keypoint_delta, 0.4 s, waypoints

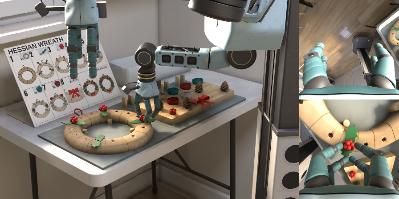R -17 691 1568, 0 100 5, -51 -4 86, 24, tips 19 -20 129, 19 19 130, -19 7 127, -19 -8 127. L -137 312 985, 0 100 0, -5 0 100, 112, tips 19 66 131, 19 -66 131, -19 -66 131, -19 66 131. Base. Camera 754, 0 37 93, 100 1 0

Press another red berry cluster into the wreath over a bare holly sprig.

R506467503502501497498501505t500499500i500502500m500505500r500496500 L500500500 B500500500
